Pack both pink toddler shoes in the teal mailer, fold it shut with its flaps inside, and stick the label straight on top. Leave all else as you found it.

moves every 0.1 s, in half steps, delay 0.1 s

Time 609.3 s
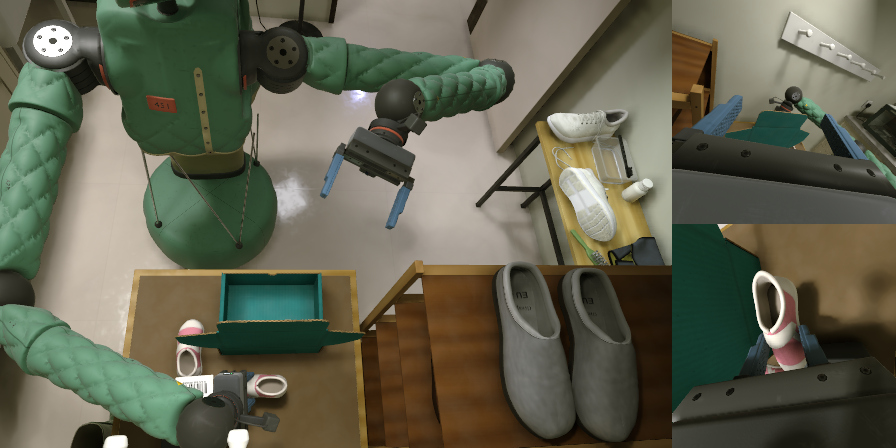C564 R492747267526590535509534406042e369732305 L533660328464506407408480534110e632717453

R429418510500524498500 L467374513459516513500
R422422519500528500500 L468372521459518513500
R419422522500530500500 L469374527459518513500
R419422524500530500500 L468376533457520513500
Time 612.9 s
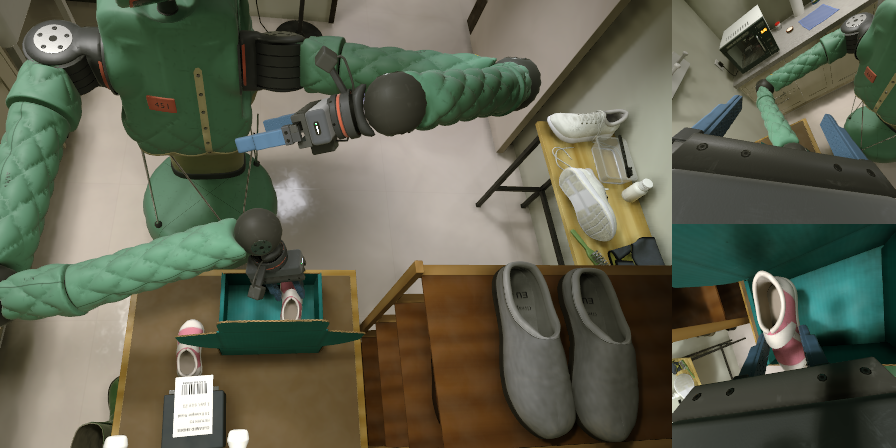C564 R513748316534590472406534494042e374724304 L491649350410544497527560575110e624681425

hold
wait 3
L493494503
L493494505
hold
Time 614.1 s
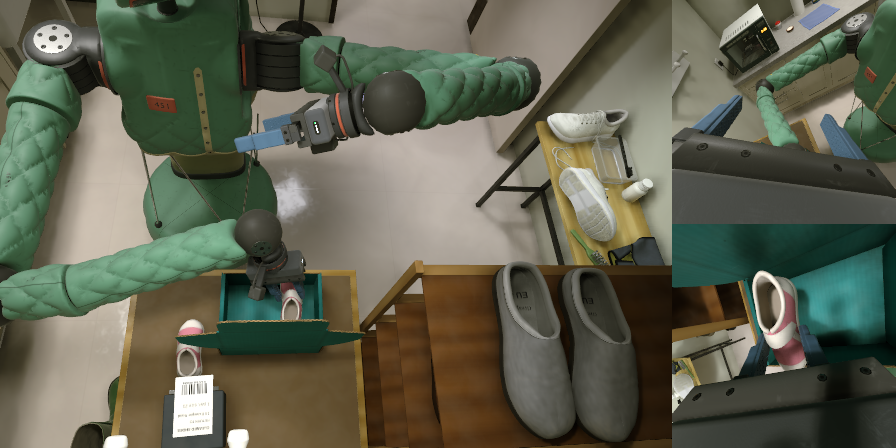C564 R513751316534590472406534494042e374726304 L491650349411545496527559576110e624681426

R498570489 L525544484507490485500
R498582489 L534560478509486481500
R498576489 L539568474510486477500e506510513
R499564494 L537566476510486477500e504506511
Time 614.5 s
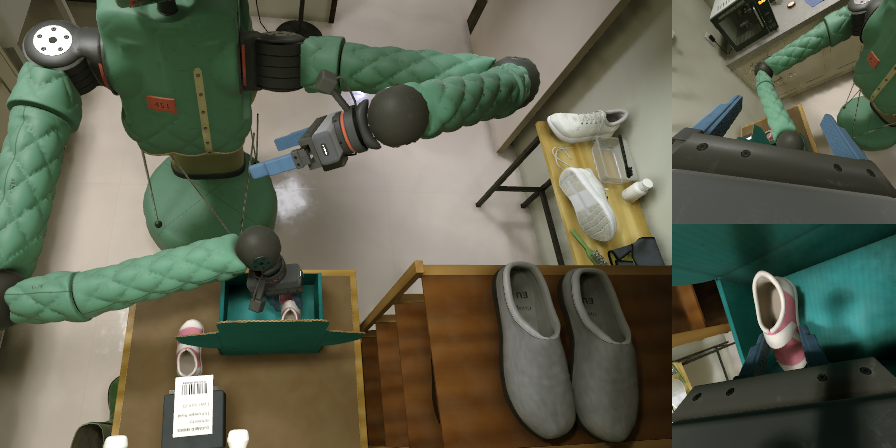C564 R513767313534590472406534494042e372736305 L498663344418557492527551582110e625683428

R498544498 L530552481509488481500
R498526500 L518534487506492487500
R498514500500500498524 L512522492503494492500
R498504502
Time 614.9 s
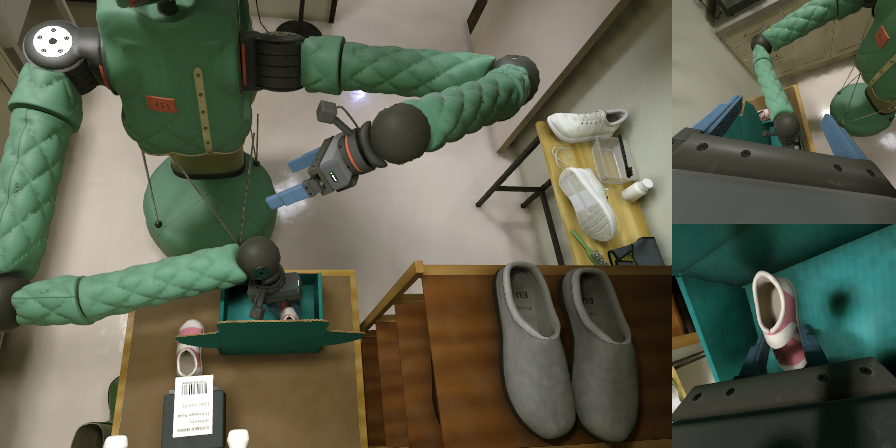C564 R513774313534590472406534494048e371740306 L503671341424565490526544586110e625684429

R498500502500500500500 L500500502
L498496502500500498500
hold
hold
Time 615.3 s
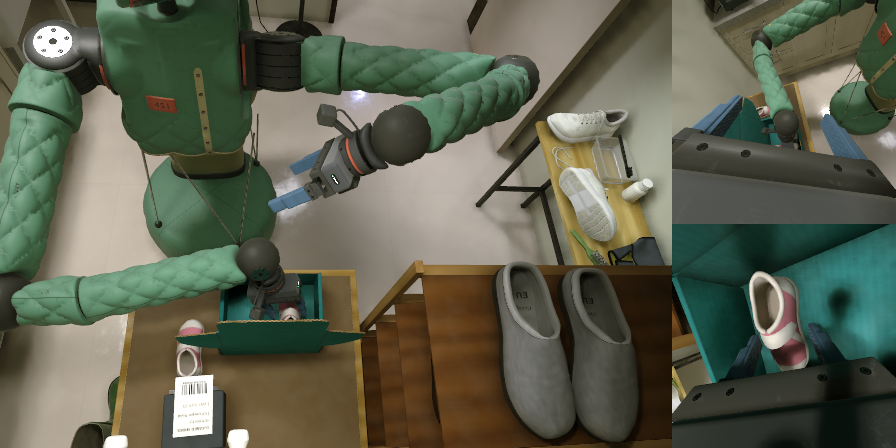C564 R513775313534590472406534494066e371740306 L504672341425565490526543586110e625684429

hold
R497486504
R497472506
R496450510
R496430511e509460493
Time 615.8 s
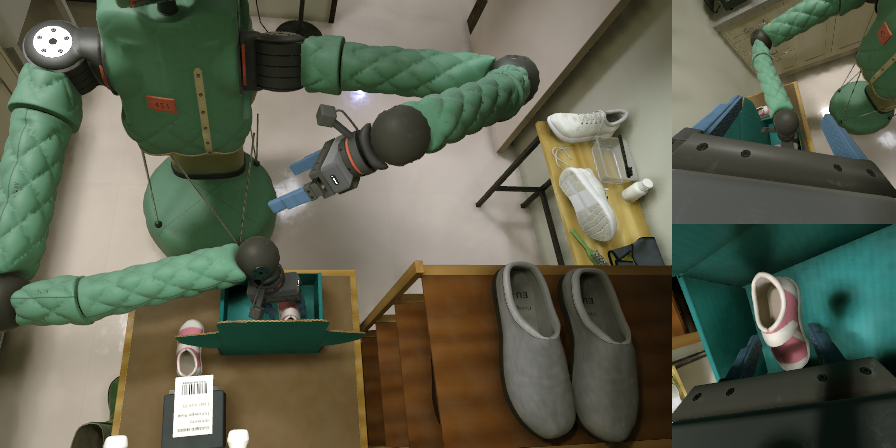C564 R513772313534590472406534494066e371738306 L504672341425565490526543586110e625684429

R495412515500498500500
R491406517500492502500
R485418518501482504500
R477440516503472507500
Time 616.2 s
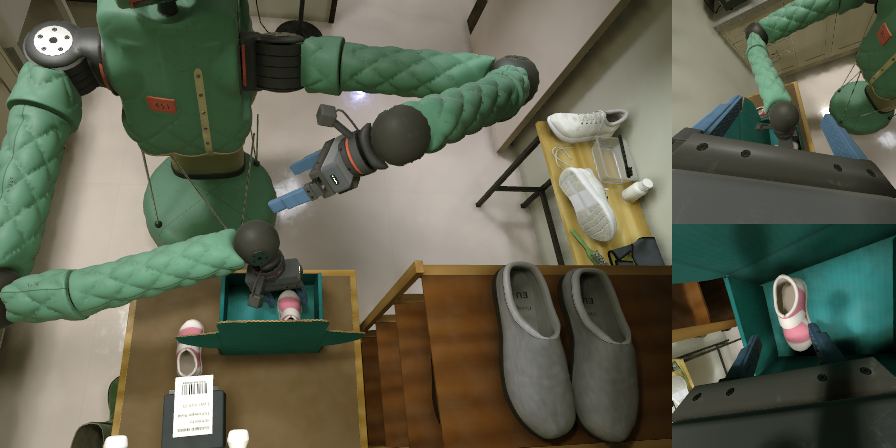C564 R512754316535590473406533490066e371727304 L504672341425565490526543586110e625684429

R469466515502460511500
R461482516504448513500
R459492515504444515500
R457494515504444515500
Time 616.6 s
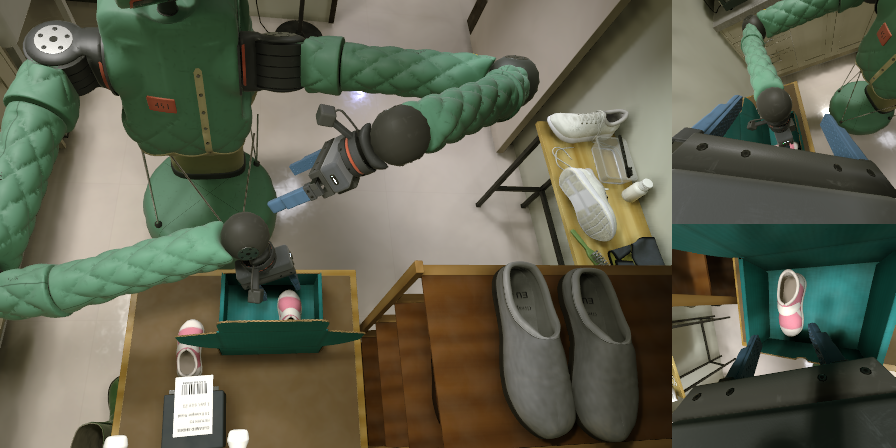C564 R505748319534593486411526462066e365724305 L504672341425565490526543586110e625684429

R457496515504444515500
R455496515504442515500
R455496515504442515500
R455494515504444515500
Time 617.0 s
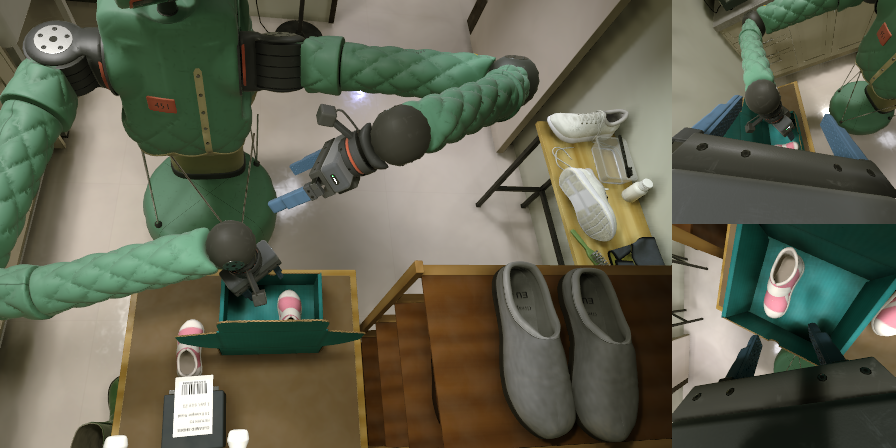C564 R496748322526597500431519430066e360723305 L504672341425565490526543586110e625684429

R455494513504442515500
R455494513504442515500
R453496512504442515500
R451496512504442515518
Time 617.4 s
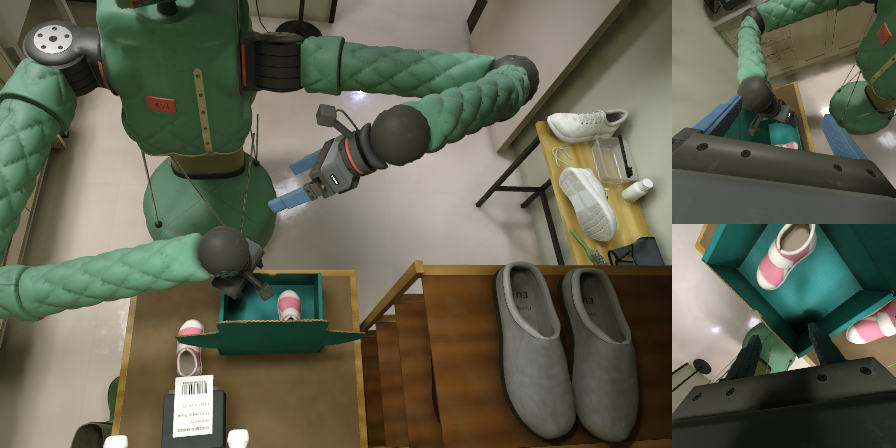C564 R487747324513598511464515408066e358722305 L504672341425565490526543586110e625684429

R456494509504442515500e496468499
R459494505502442514500e496436499 Le499500494
R466494494500444514500e500414502
R474496485496444513500e510414504
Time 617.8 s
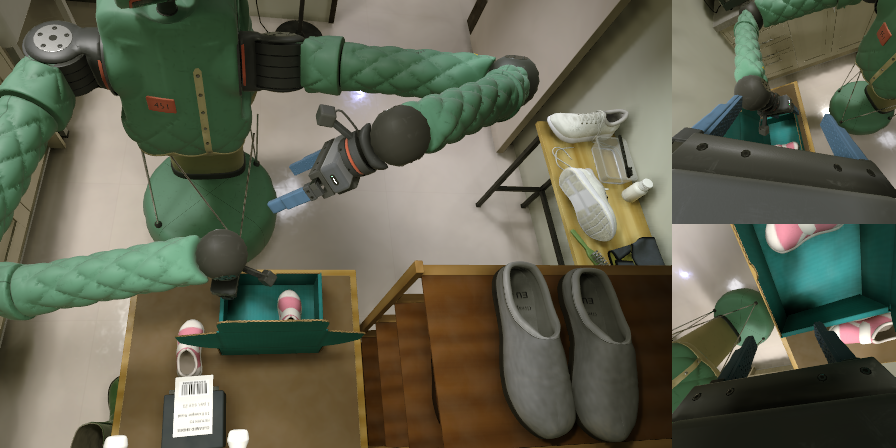C564 R478747325497599515503515401084e356710306 L504672341425565490526543586110e625684430

R483494471494444511500e517420505
R490496466490442510500e519428505
R488498465488442508500e513432508
R482498473487442506500e505456507
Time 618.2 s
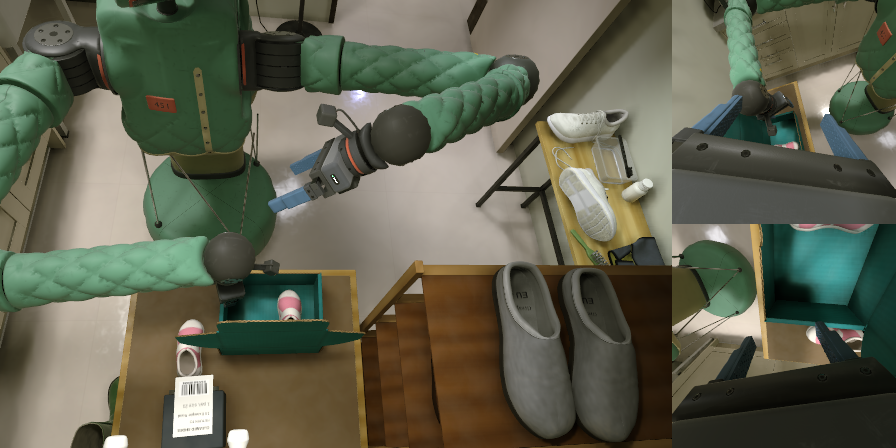C564 R476747319484599506542512410084e358693307 L504672341425565490526543586110e625684429

R474498483487444504500
R469500491486442502500
R464500498486442502500
R461500501486444500500
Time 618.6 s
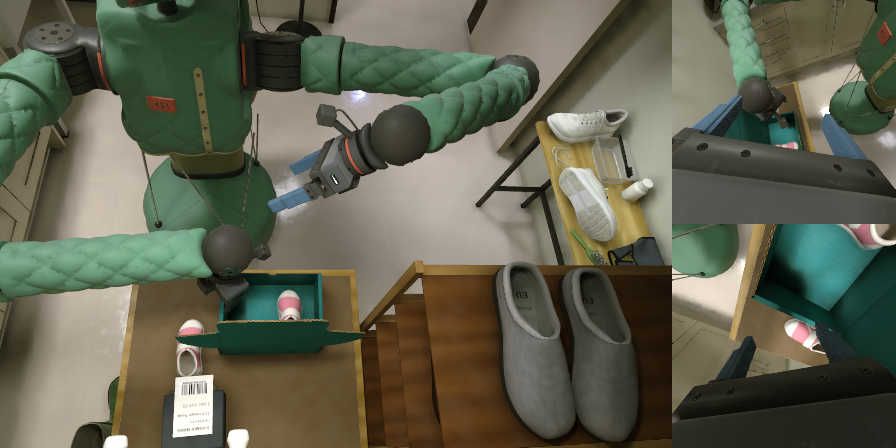C564 R470747315483598489575506434084e353690309 L503672341425565490526543586110e625684429

R461500505486444500500
R461500505484442499500
R461500505484442499500e445498515
R463500504486446500500e445504515
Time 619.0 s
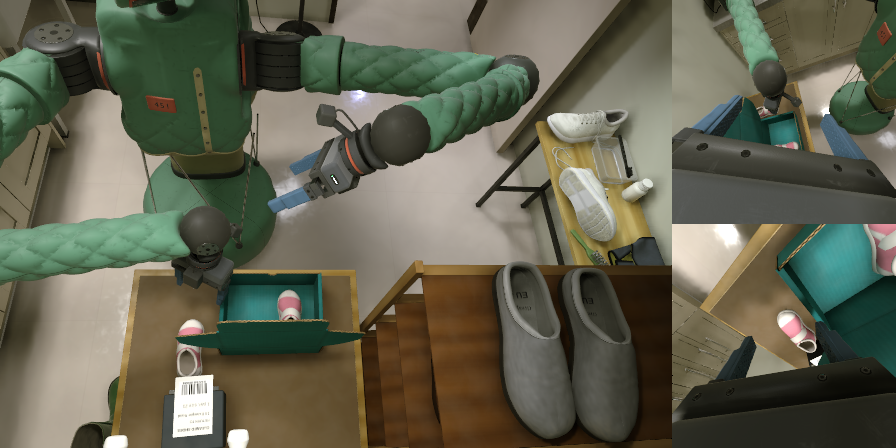C564 R463748316491596473595500469084e342690311 L504672341425565490526543586110e625684430

R467498504488452500500e447506515
R475500504490460500500
R481500503492472501500
R487500504496484499500
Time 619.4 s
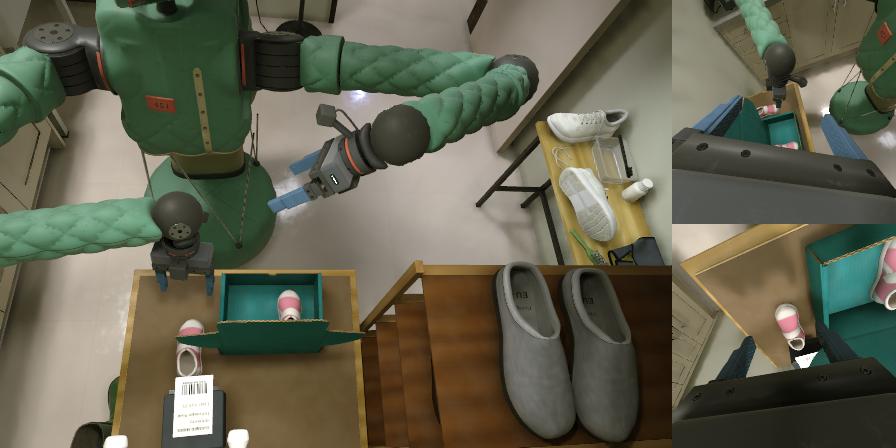C564 R457748317502593463600499502084e332690314 L504672341425565490526543586110e625684430

R493498503498492500500
hold
hold
hold
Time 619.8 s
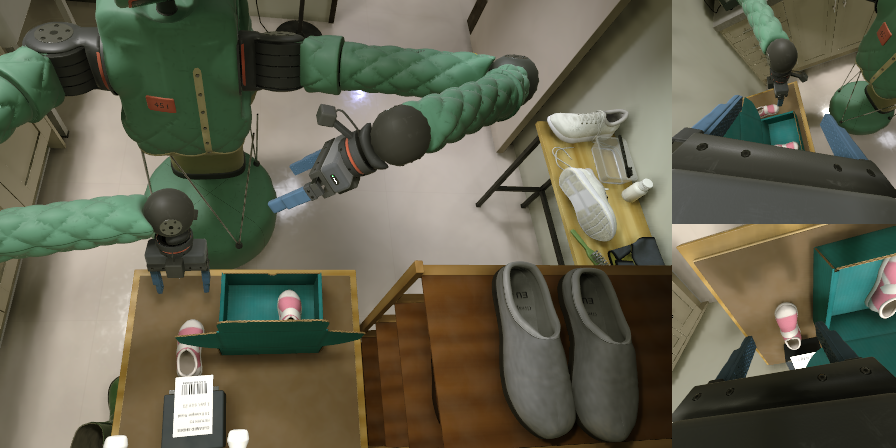C564 R456748317504592462600499508084e330691315 L504672341425565490526543586110e625684430

hold
R499506494
R501518482
R502538466
R505554450498498500500
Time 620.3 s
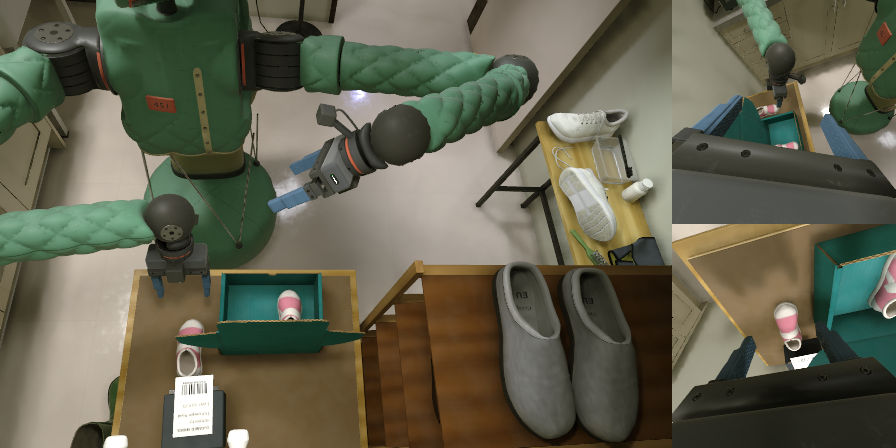C564 R456753313504592462600499507084e330694314 L504672341425565490526543586110e625684429

R504562442496496499500
R504566440
R504562442496498499500
R505558448
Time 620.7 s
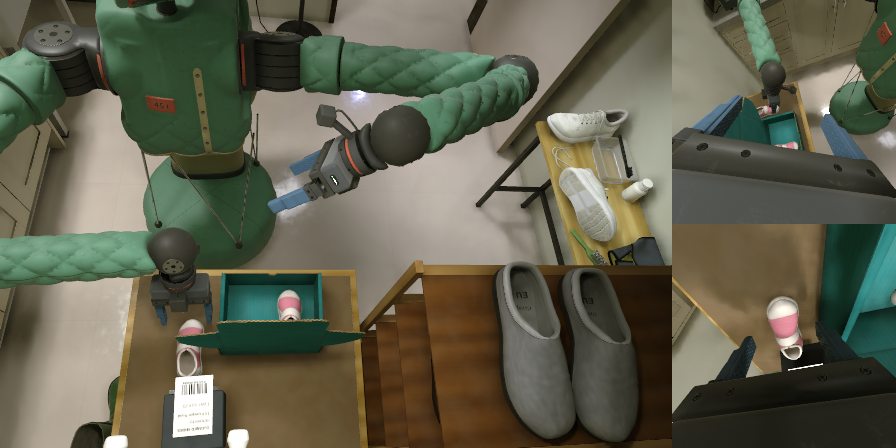C564 R457767300504592460600499509084e330703313 L504672341425565490526543586110e625684430

R503546458
R502538466
R500524476
R500514488
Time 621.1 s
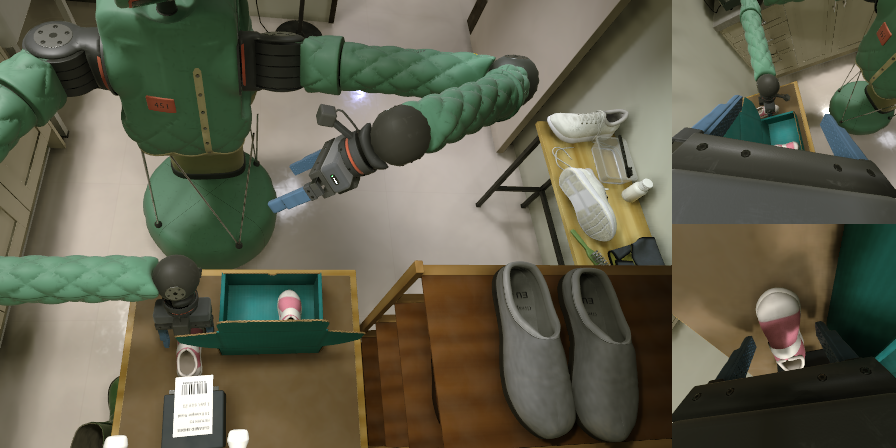C564 R458775292504592460600499510084e331708312 L504672341425565490526543586110e625684430

hold
R500498500
R500496500500500500460
R498496500500500500460
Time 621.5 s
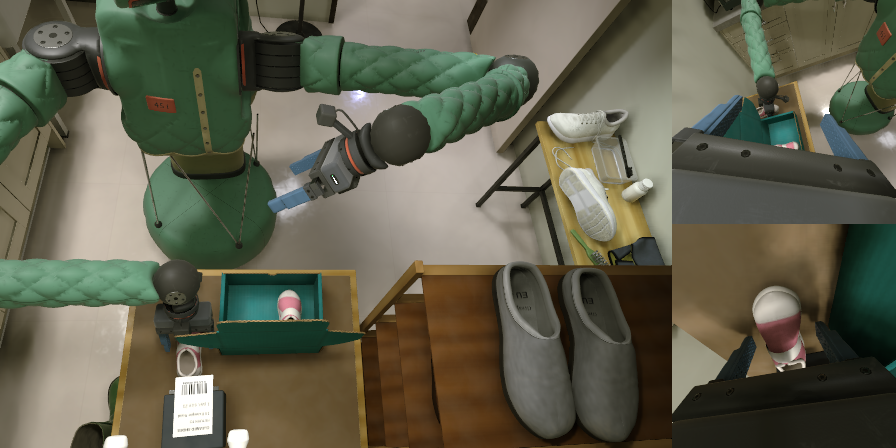C564 R458776292504592460600499510084e331708312 L504672341425565490526543586110e625684430

R498498502500500500460
R498498502500500500460
R498498502500500500460
R498496502498500500490
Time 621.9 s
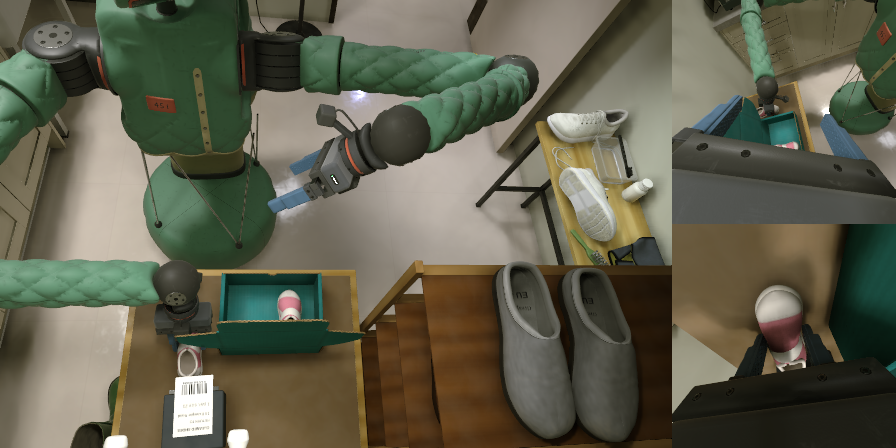C564 R458776292504592460600500510047e331708312 L504672341425565490526543586110e625684430

R500496502498500500490
R500496502500500500490
R498496502500500500490
R498496502500500500490
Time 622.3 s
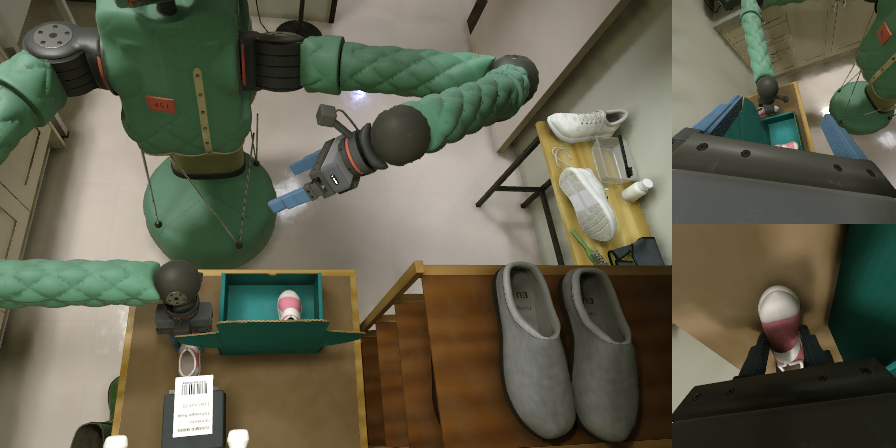C564 R458776292504591460600500510042e331708312 L504672341425565490526543586110e625684430

R498498502500500500490
hold
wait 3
R499490508e502494498
R497480516
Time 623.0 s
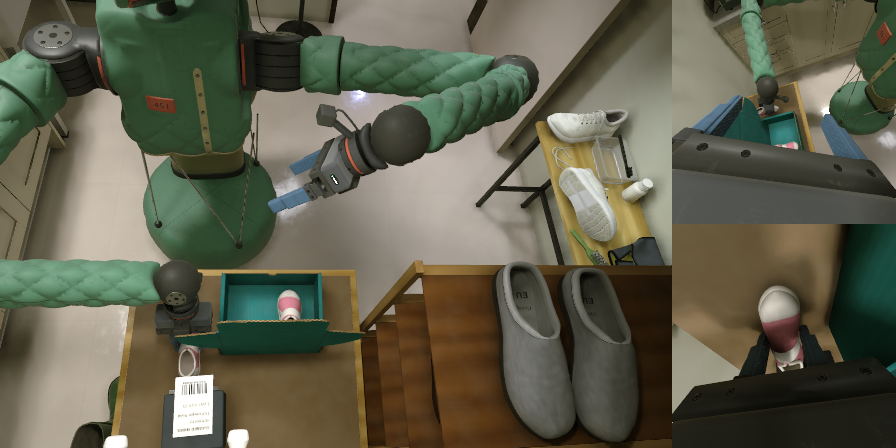C564 R458776292504591460600500510042e331708312 L504672341425565490526543586110e625684430

R495466530
R492454543
R492438559
R492424568
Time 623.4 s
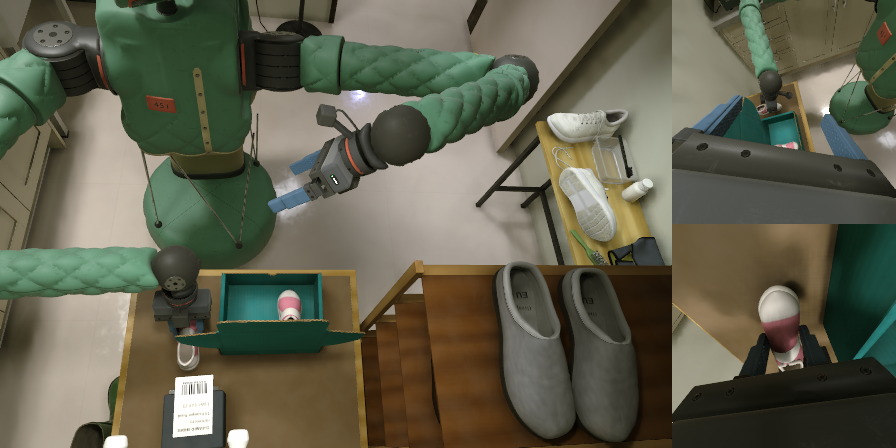C564 R457767300504591460600500510042e330702313 L504672341425565490526543586110e625684430

R496424570
R503426565
R520434550
R541444533e553464489
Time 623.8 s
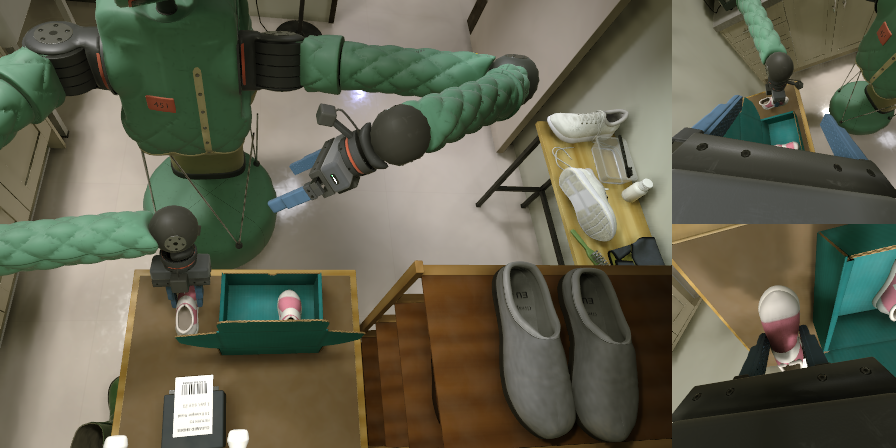C564 R459752313504591460600500510042e333694313 L504672341425565490526543586110e625684430

R560462518500502500500
R571472512
R571484512500502500500
R566490516500502500500
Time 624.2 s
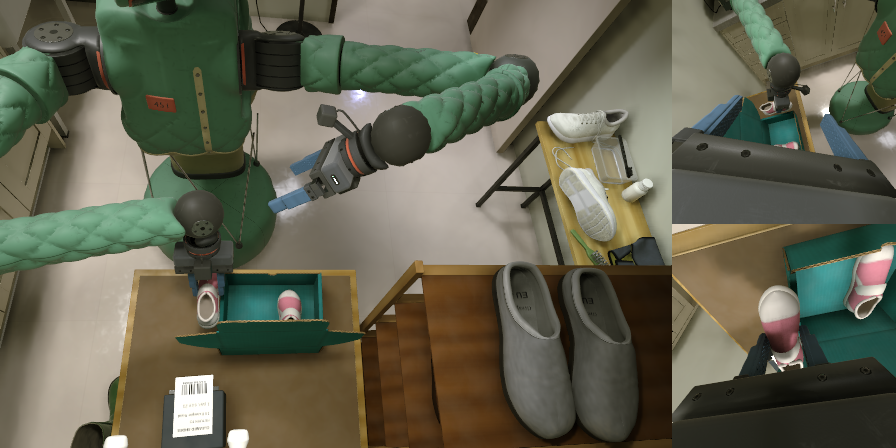C564 R473746316503592460600500509042e348689310 L504672341425565490526543586110e625684430

R562498515
R561504509498502498500
R558506496
R553506485500502498500
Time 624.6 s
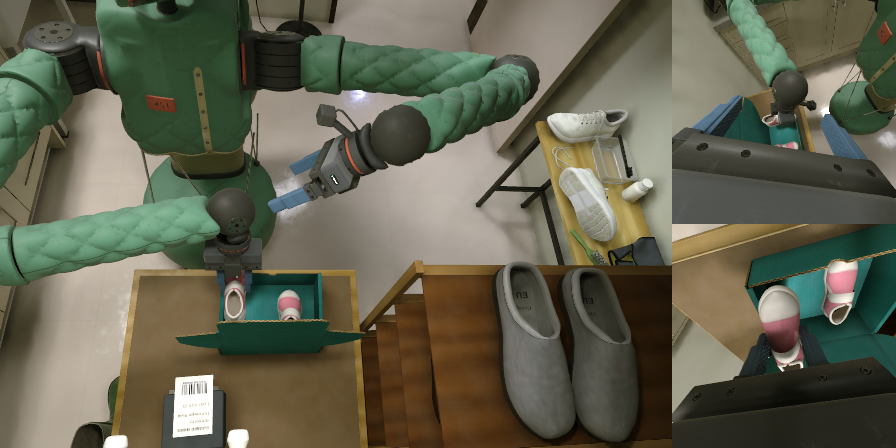C564 R486747317503591459600500507042e363689307 L504672341425565490526543586110e625684429

R539504486500502500500
R524502490
R511498496
hold
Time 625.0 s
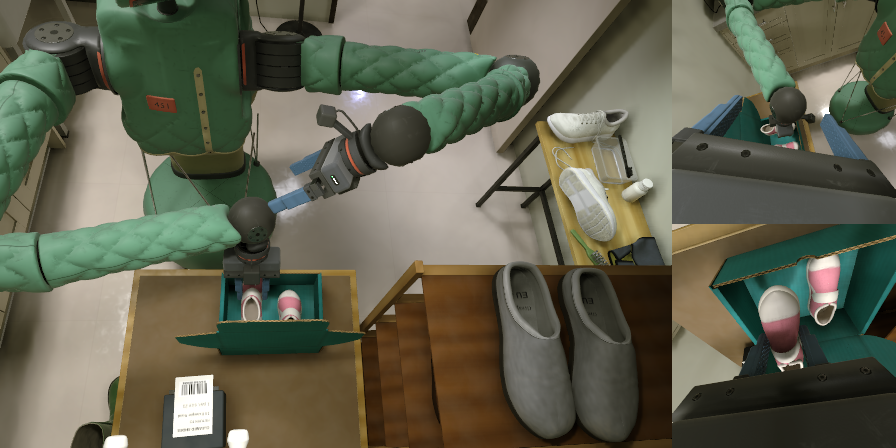C564 R492749315502591460600500506042e369689307 L504672341425565490526543586110e625684429

hold
hold
hold
R498510500
R499526496
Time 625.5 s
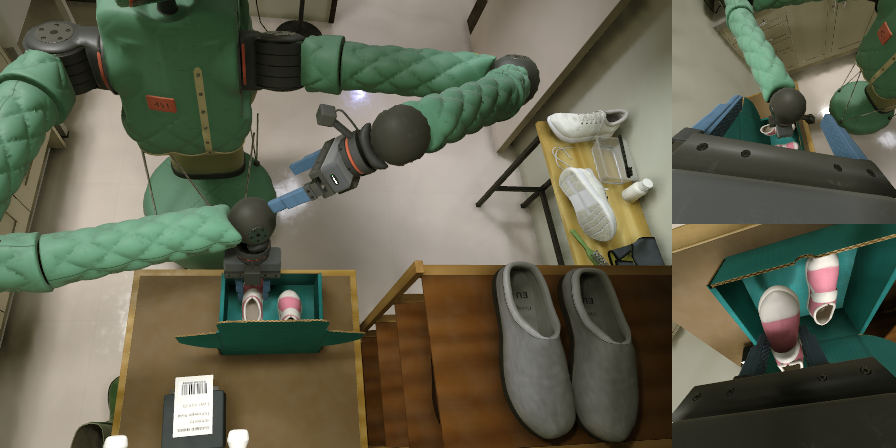C564 R492749315503591460600500506042e369690307 L504672341425565490526543586110e625684429

R497550491
R496570487
R496578485
R498578486
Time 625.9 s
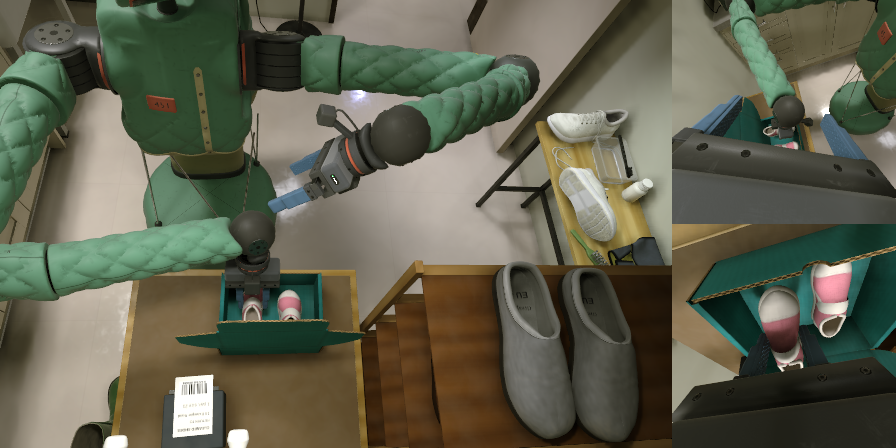C564 R492763312502591460600500506042e369698305 L504672341425565490526543586110e625684429

R497562491
R498546498
R498528502
R498514502500500500524
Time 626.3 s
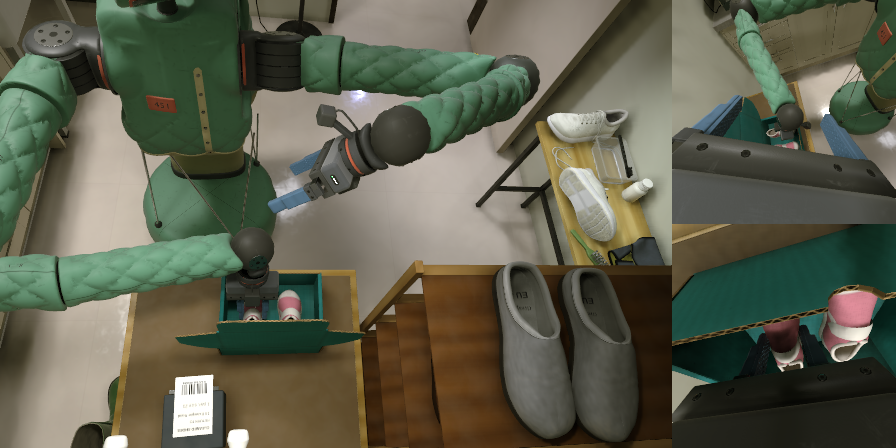C564 R492774310502591459600500506042e369704305 L504672341425565490526543586110e625684430

R498504502
hold
hold
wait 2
R497484504
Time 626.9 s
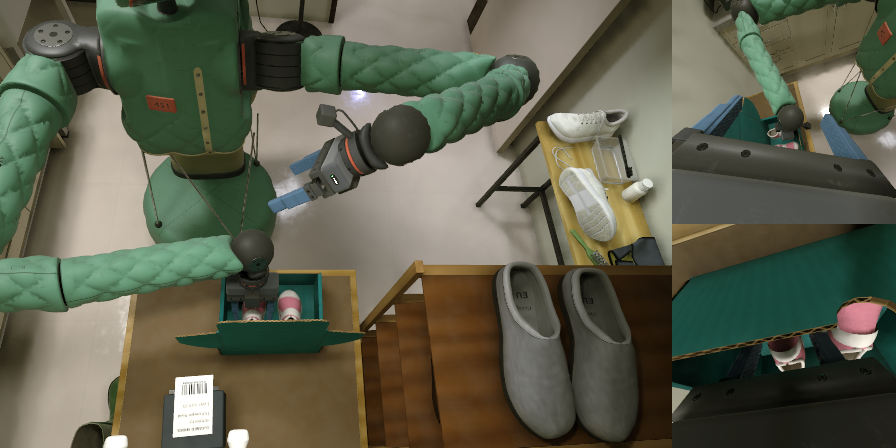C564 R492775310502591460600500506066e369705305 L504672341425565490526543586110e625684429

R499466506
R498438510
R498416514
R497406516e499446508
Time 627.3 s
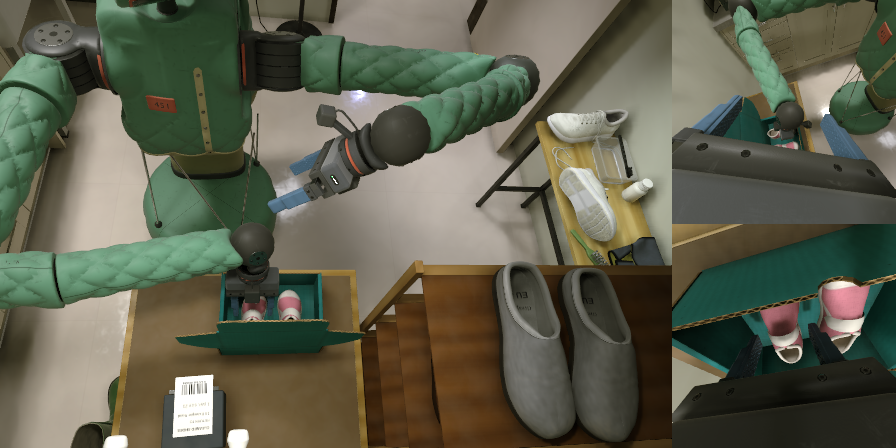C564 R492764312503591460600500506066e369698305 L504672341425565490526543586110e625684429

R497410516e501448508
R498428512e501470504
R497452508e502484502
R497480504
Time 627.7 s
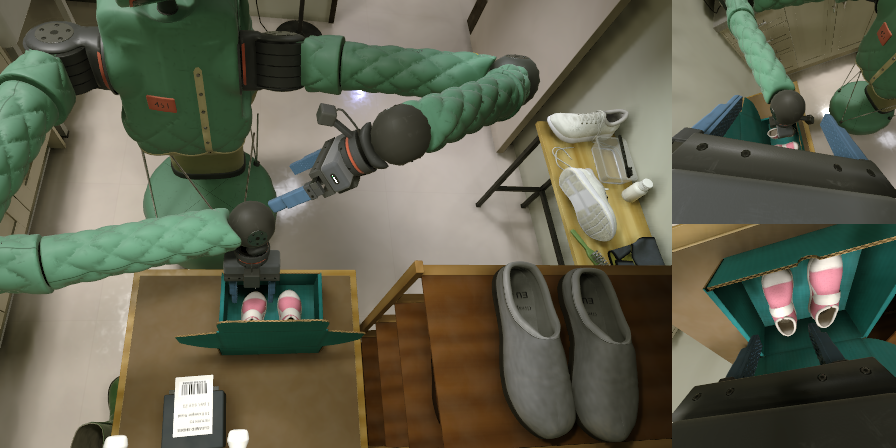C564 R492750314503591460600500506066e368690307 L504672341425565490526543586110e625684429

R498492502
hold
hold
hold
B495495502
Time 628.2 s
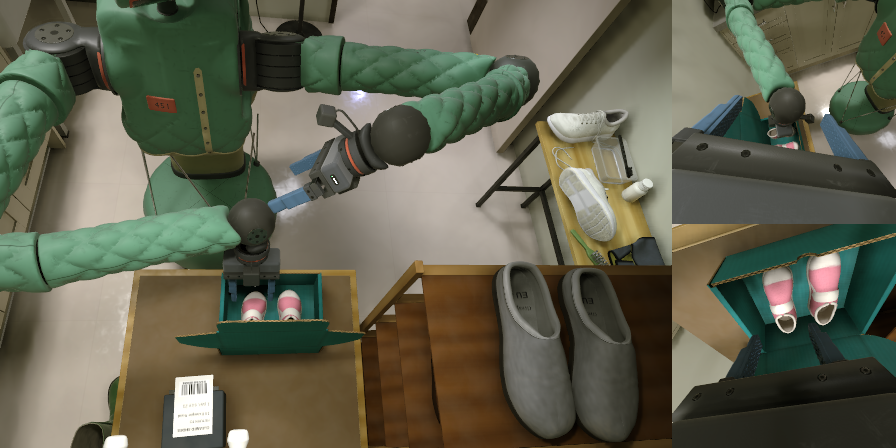C564 R492749314502591460600500506066e368689307 L504672341425565490526543586110e625684429

B486486506
B477476511
B469468515
B461461518
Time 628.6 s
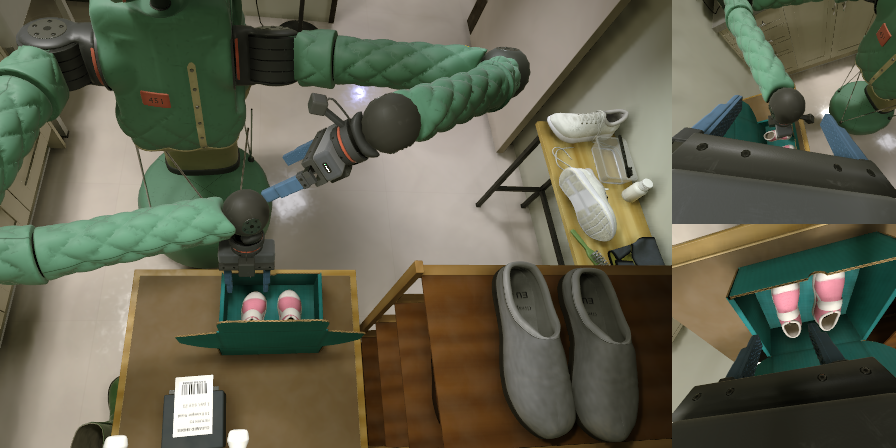C564 R486749323503592460600500509066e362689313 L497672350425565488524543587110e616683442

B457457520
B454453521
B456455521
B458457520
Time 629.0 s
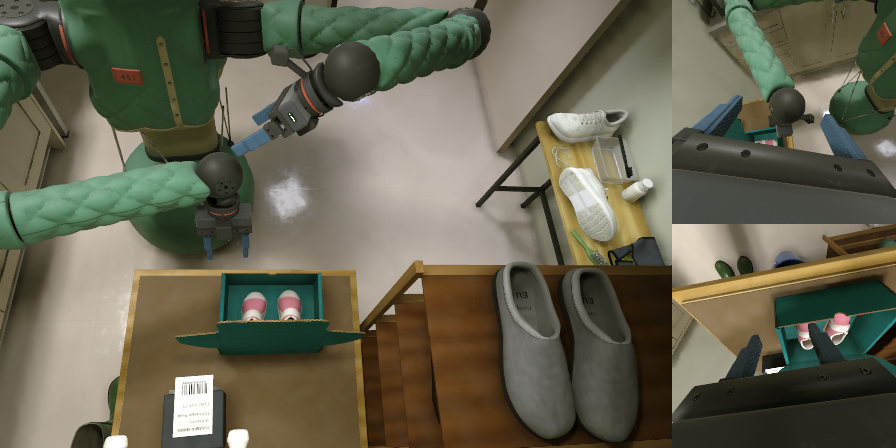C564 R473749342506591460599500515066e351689324 L483672369426565483518543588110e596684468

B464463517
B471470513
R502500498 B480479509
B489489505
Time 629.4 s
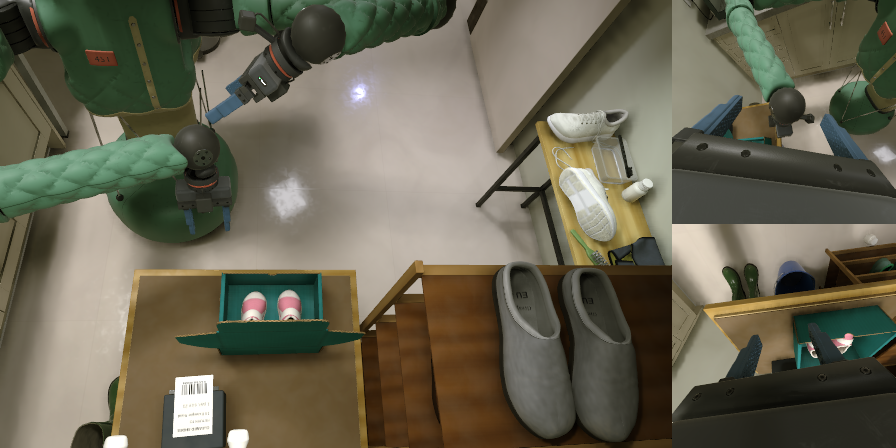C564 R464749354508591460598500519066e343689331 L472672382427565480515543589110e581684485

hold
hold
hold
hold
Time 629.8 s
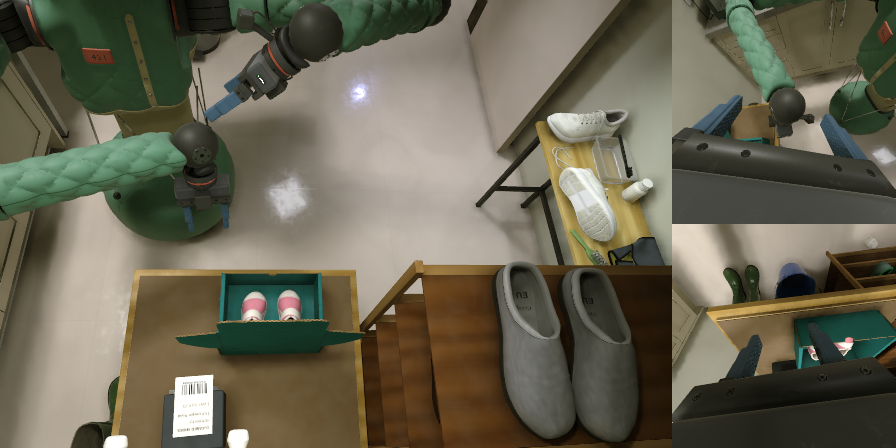C564 R464749355507592460598500519066e342689332 L472672382427565480514543589110e580684487

R492490497500506498500 L499498496501498496500
R494488487505514497500 L514508480503496494500
R493480468507526493500 L534520457508492491500
R491472456510536492500 L547528441510488488500
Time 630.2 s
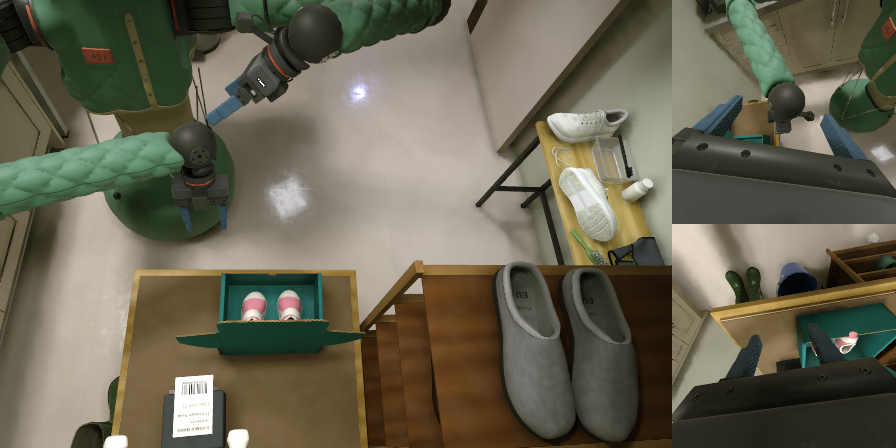C564 R463747352506592462600497509066e341690331 L475674378430568480514540591110e580683484

R487464445514546488500 L557532427513484482500e492484462
R486460443516550489500 L562536421516482480500e489478458
R486458441514552488500 L565536420516482480500e488480453
R488458441514552488500 L567538420514482480500e487484447
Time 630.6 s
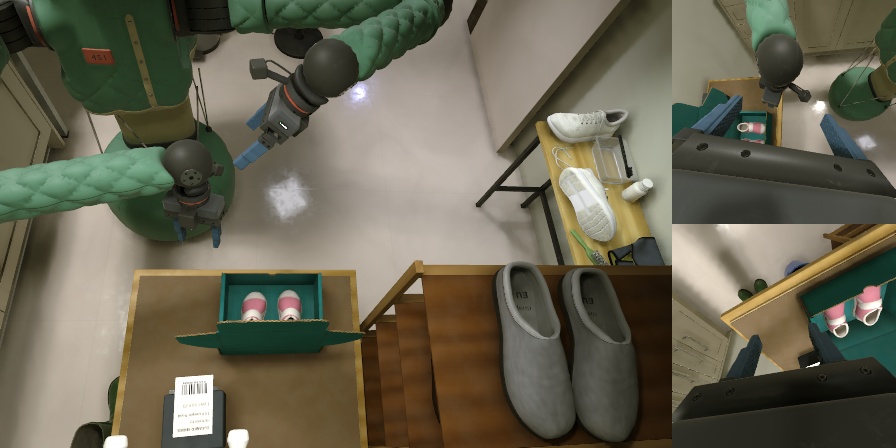C564 R461740339502596471596490474066e336690331 L488682362441578480507529595110e578680477

R488458439515554486500 L569536419514482478500e484482440
R490460439515552486478 L565536420514482478460e482480440
R488460439514552488500 L565536418514482480460e479480435
R488460441514552488500 L567536420514482480460e477480435
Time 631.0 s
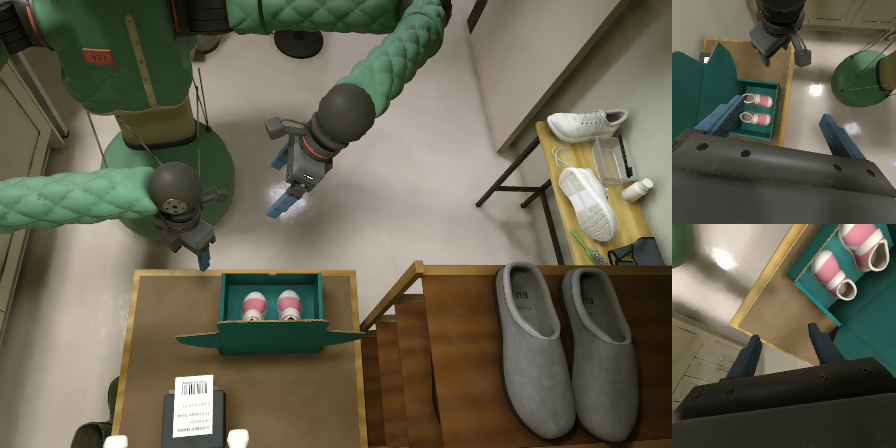C564 R459732326501598481578488439060e333690331 L503690344455588483498518598085e575675466

R490456439515554486500 L569536419514482478460e474480428
R490458439515554486500 L567536418514482478500e470480426
R490460441514552488500 L565534420514482480500
R490458439514552488500 L567536420516482480500
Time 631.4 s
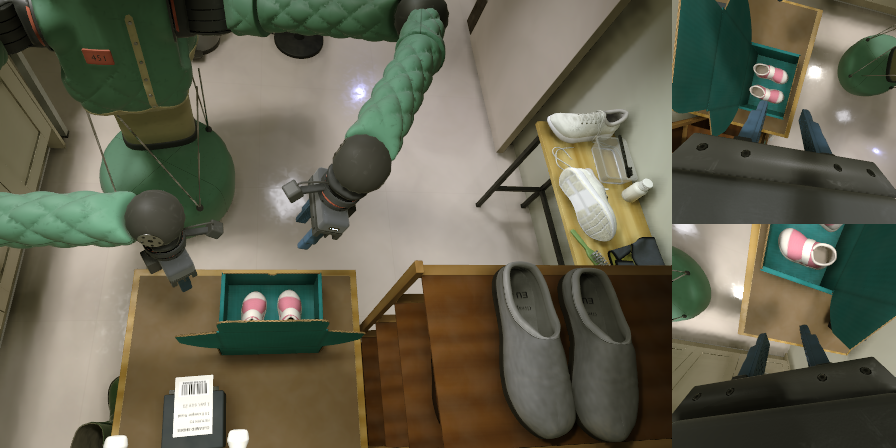C564 R457724313505600491547490412044e330690331 L517699327470595488488509599045e569671453

R492456440514552488500 L567534420514482478500
R496460438514550488500 L565536420514486478500e453488409
R510466441512542492500 L559536417510496479500e448494402
R528476442509532497500 L551536416507506483500e445504397
